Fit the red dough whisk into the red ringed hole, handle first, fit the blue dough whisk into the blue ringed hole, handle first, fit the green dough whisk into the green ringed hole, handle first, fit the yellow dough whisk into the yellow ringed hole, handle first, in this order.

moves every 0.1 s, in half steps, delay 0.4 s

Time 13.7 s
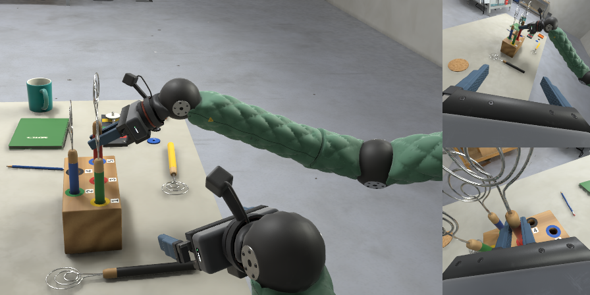C525 R437641549413550496495500600019e605653568 L499612429461540583587487547110e568688321

R504500498
R504498500
hold
hold
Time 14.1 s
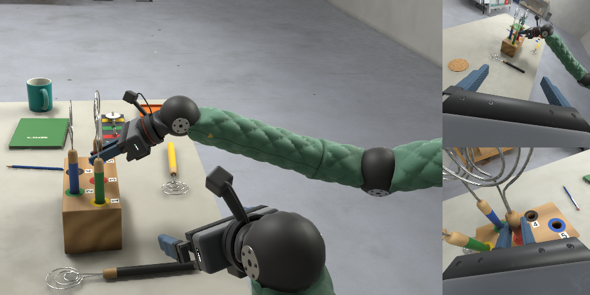C525 R437648549413550496495500600019e606655567 L499612429461540583587487548110e568688321

R503498501502500499527
hold
hold
hold
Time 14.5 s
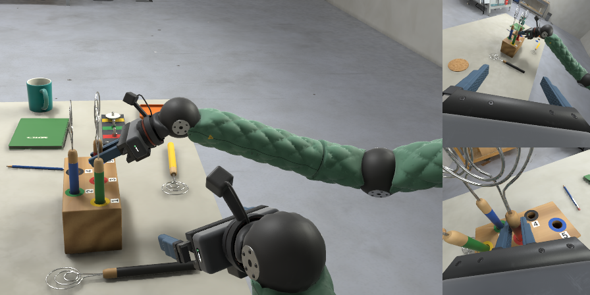C525 R437648549413549496495500600019e606656567 L500612429461540583587487547110e568688321

R511494499
R524492499
R541490502
R558488504
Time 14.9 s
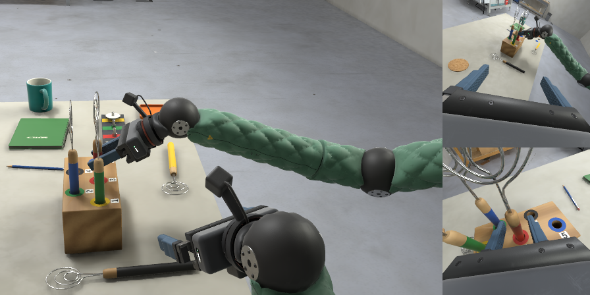C525 R437649550413550496495499600046e606655567 L499612429461540583587487547110e568688321

R558488504
R544490503
R524492499
L502498499
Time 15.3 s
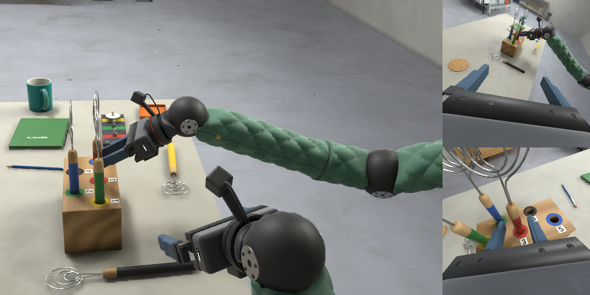C525 R447647550413550497496499600046e612659571 L500612429461540583587487547110e568688321

hold
hold
hold
hold
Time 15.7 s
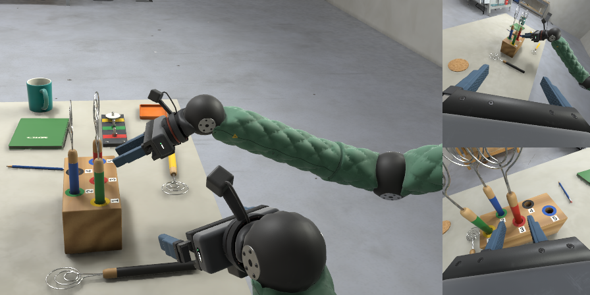C525 R451646550413550496495499600046e616661573 L499612429461540583587487547110e568688321

R507482501499498498540
R512464501501498493500
R518438500503496487500
R523416497502494481500
R525404496503494479500
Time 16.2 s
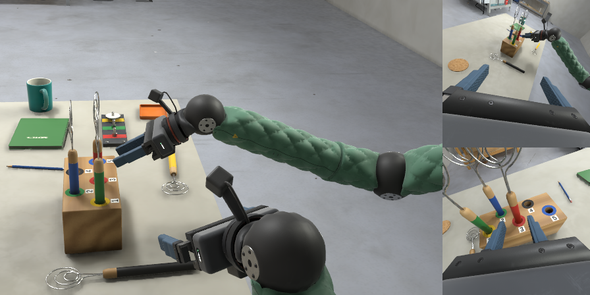C525 R451645550414550496495499600046e616660574 L499612429461540583587487547110e568688321

R523396497503494479500
R518402495503494479500
R513408494503494479500e452420493
R506412490501494479500
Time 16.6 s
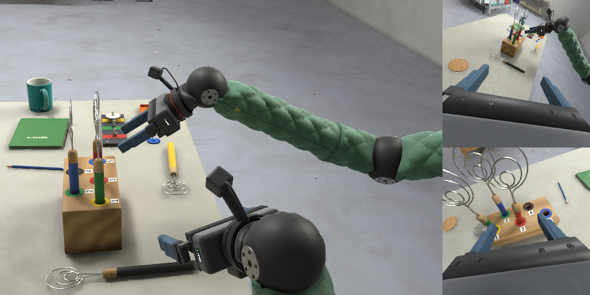C525 R455629550421560494491498600086e611647579 L500612429461540583587487548110e568689321

R498422487502494481500
R487434484504494485500
R480452483503496487500
R470468480501496488500
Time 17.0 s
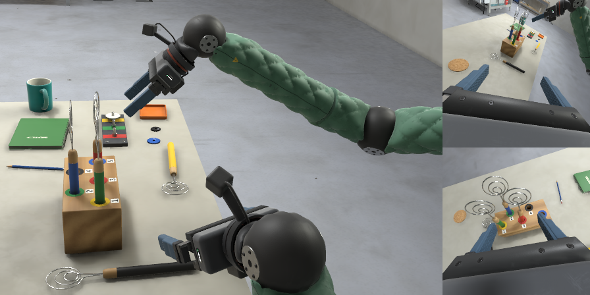C525 R457610548431572492487499599086e603630580 L499612429461540583587487548110e568688321

R458480479501496488500
R444496472502496486500
R435508468503496483500
R435520468503496483500
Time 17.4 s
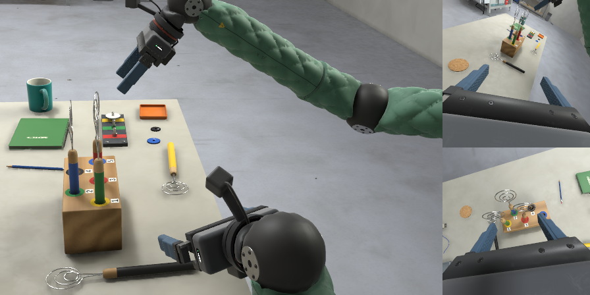C525 R452600545440579490483499598086e594616575 L500612429461540583587487548110e568688321

R446532473504496485500
R462544483502496490500
R475552490502498495500e471500438
R484558499
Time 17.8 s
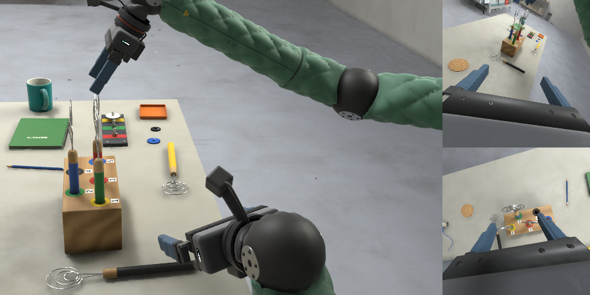C525 R438602538451586489479500598086e581603560 L499612428461540583587487548110e568688321

R489554496
R495538498
R498522496
R501508497
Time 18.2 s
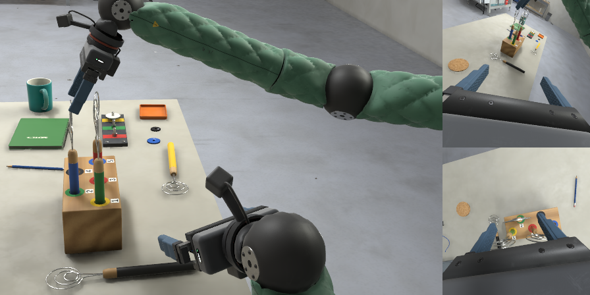C525 R431614535456589489477501597086e576602550 L500612429461540583587487548110e568688321

hold
hold
R504496500500500500460
R504496500500500500460
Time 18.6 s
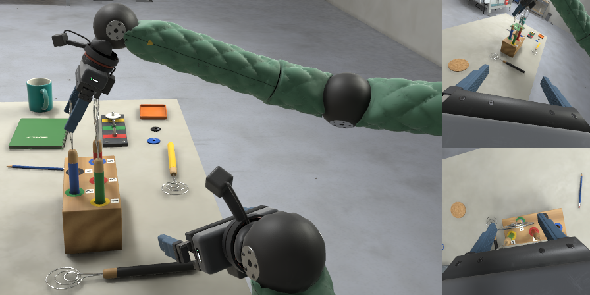C525 R429620535456589490478500597086e576605549 L499612428461540583587487548110e568688321

R504496500500500500460
R504496500500500500460
R504496500500500500490
R504496500500500500490
R504496500500500500490
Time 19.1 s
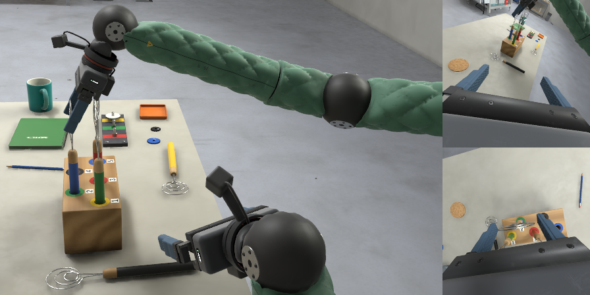C525 R429620535456589490478500597069e576605549 L499612429461540583587487547110e568688321

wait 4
R504484500
R504468500
R504442500
R504422500
R504410500
R504412500
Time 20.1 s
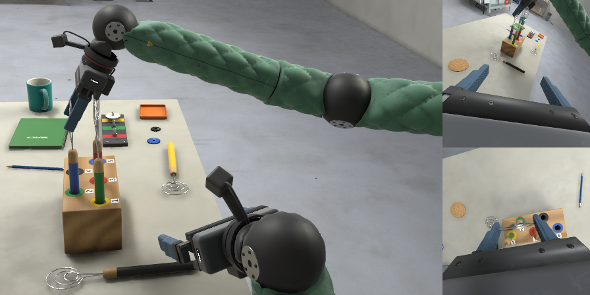C525 R429619535456589490478500597069e575603549 L499612429461540583587487548110e568688321

R506420504501504502500
R507432510501508502500
R507448528500516500500
R509462540498526501500
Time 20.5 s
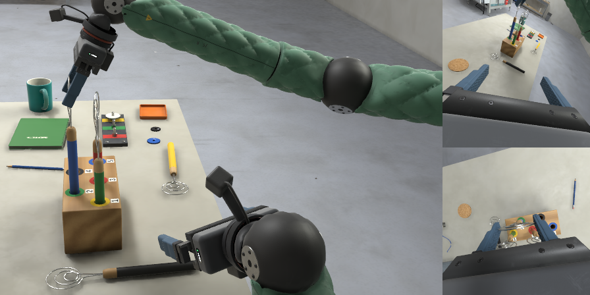C525 R429600535456589490477500597069e574591547 L500612428461540583587487548110e568688321

R512476550500532500500e495482485
R512486559500536500500
R512492559500536500500
R513496561501536502500
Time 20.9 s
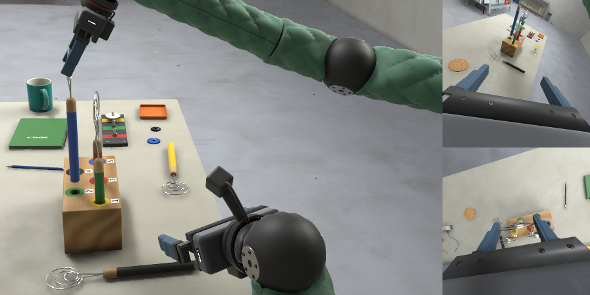C525 R429590539455589494486500599069e574583547 L499612429461540583587487547110e568688321

R514496558501536502500
R514496558500536500500
R514496558500536500500
R514498558500534500500
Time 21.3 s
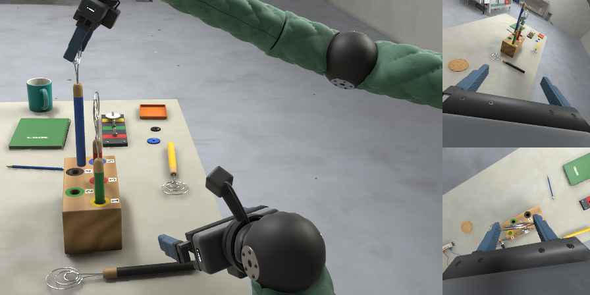C525 R431588552455589506513500599069e576582550 L499612429461540583587487547110e569688321

R515504557500532500500
R514512551500526500500
R510518533500514500500
R509520518
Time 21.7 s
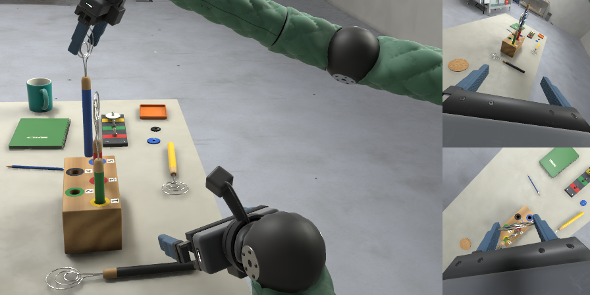C525 R433588566459589519542500591069e576580551 L499612429461540583587487547110e569688321

R507512505
hold
hold
hold
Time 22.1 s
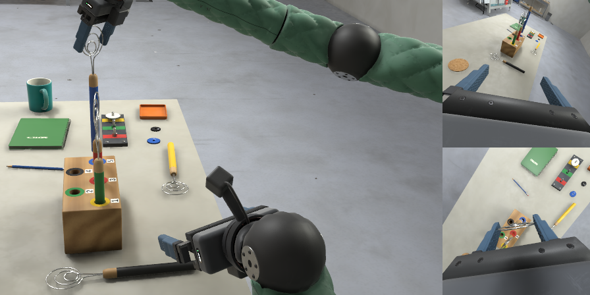C525 R434592574462589524553500585069e577580553 L500612429461540583587487547110e569688321

hold
R506496499
hold
hold
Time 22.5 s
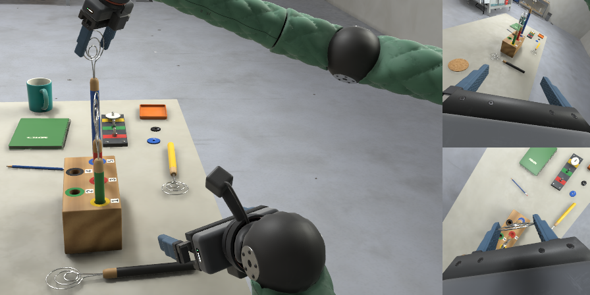C525 R434593574462589524553500585069e577581553 L499612429461540583587487547110e569688321

R506508499
R506518499
R506522499
R504522500
R505530502
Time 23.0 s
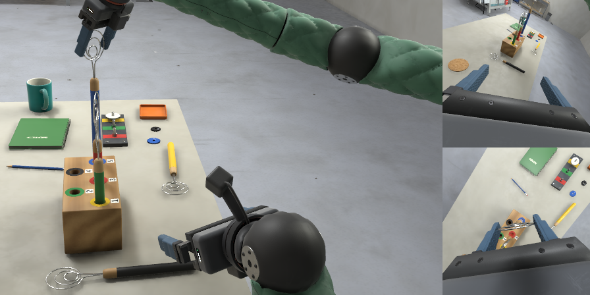C525 R435594574462589524553500585069e577582554 L500612429461540583587487547110e569688321

R507538501
R506544499
R506550499
R504554500e493534481
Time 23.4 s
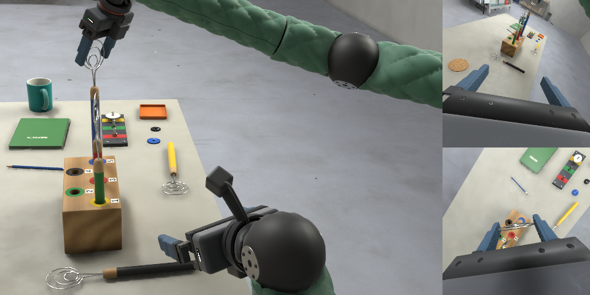C525 R434600574462589524553500585069e578586555 L499612429461540583587487547110e569688321

R504552500e489534479
R504544498
R504532500
R506518499
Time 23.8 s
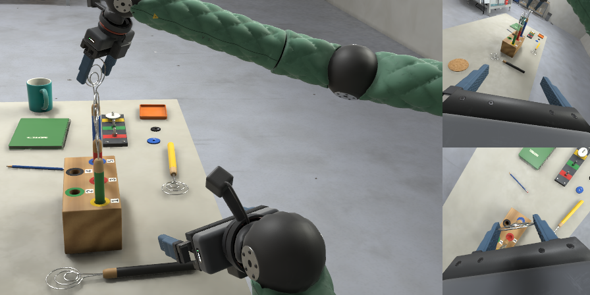C525 R435611574461589523553500585069e579594558 L499612429461540583587487547110e569688321

R506510499
hold
hold
hold
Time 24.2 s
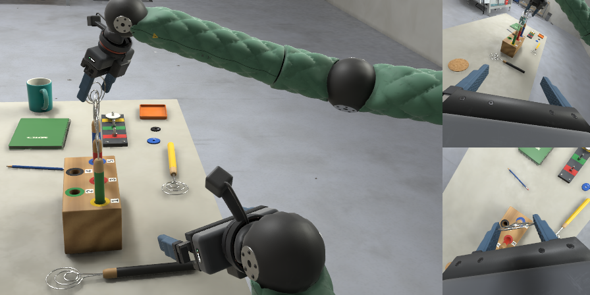C525 R435620574462589524553500585069e580600558 L499612429461540583587487547110e569688321

R503500501500500500518
hold
hold
hold
R508486498
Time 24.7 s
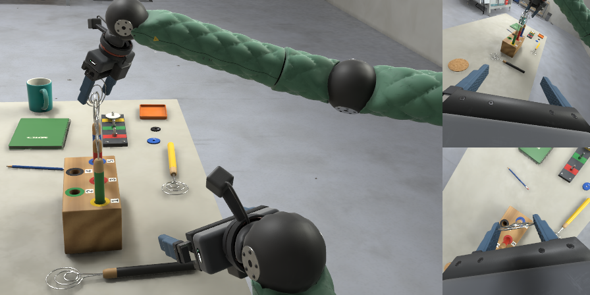C525 R435620574461589524553500585069e580600558 L500612429461540583587487547110e569688321

R512470496
R515450495
R519432493
R516432492
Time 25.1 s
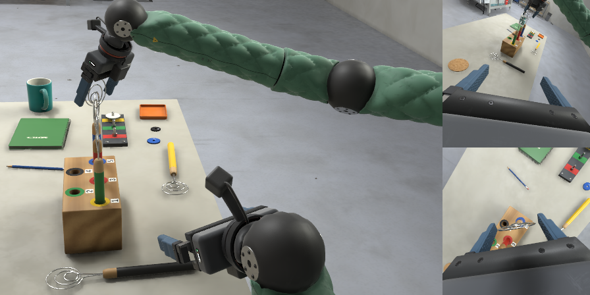C525 R435621574462589524553500585087e580600558 L499612429461540583587487547110e569688321

R513450491
R509472495
hold
hold
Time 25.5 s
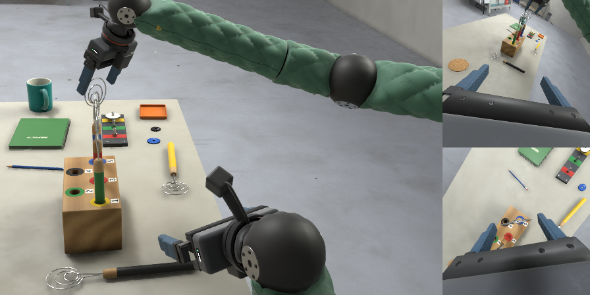C525 R437610573461589524553500585087e581595560 L500612429461540583587487547110e569688321

hold
hold
R512494485502500504460
R521492467503500505500
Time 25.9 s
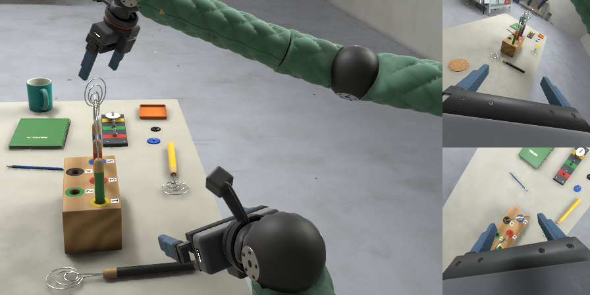C525 R438605572462589524553500585087e581593560 L499612429461540583587487547110e569688321

R533490445505500509500
R543488425506498513500e517548521
R550490412507498514500e515552517
R549490410507498514500e512544510
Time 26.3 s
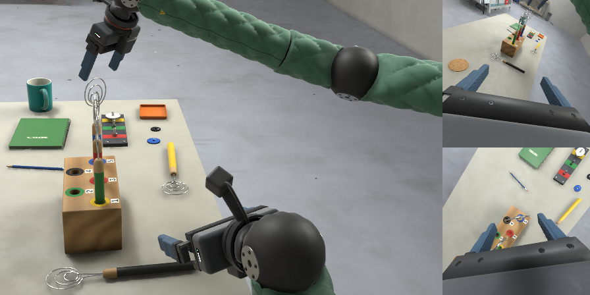C525 R439605570460588524553500585084e583596563 L499612429461540583587487547110e569688321

R548492409507498514500e509540504
R548498409507498514500
R545502412507496514500e509516509
R543508420506498513500e508498512
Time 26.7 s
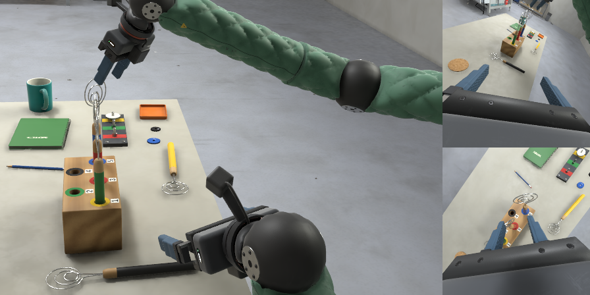C525 R449603551451582529552501586047e588606569 L500612429461540583587487547110e569688321

R540516428506498513500e505506506
R534524434505498511500e501516497
R527528446505498509500e501500502
R520534456505498509500e503494505
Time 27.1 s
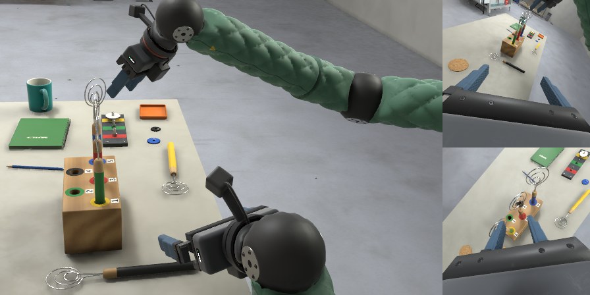C525 R457603534443575532550501586047e591610573 L499612429461540583587487547110e568688321

R516542470505498509500
R511552477505498509500
R503560487505500509500e506528499
R496570497505498511500e508510507
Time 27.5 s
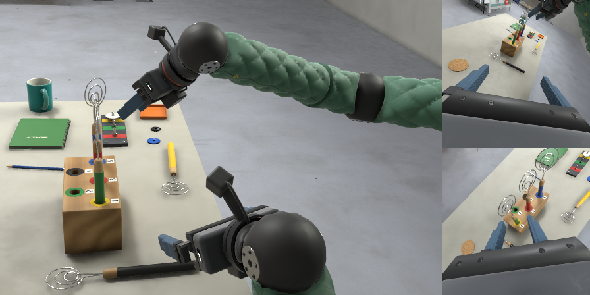C525 R463609521436569535549501587047e593611576 L499612428461540583587487547110e568688321

R491580505508498512500e509492513
R485590510509498513500e505488509
R478586513507498514500e499484503
R474570515506498513500e492490493
